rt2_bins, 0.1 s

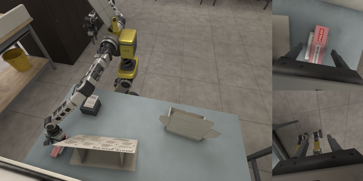R 314 -191 184, 0 1 -100, 0 -100 -1, 64. L 265 764 33, 3 29 -96, 99 -11 0, 96. Base. Camera -304 975 1008, 11 -60 -79, -99 -17 -1

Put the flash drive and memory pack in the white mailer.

0 128 128 128 128 128 128 107 128 128 127 128 128 128 30 128 128 128
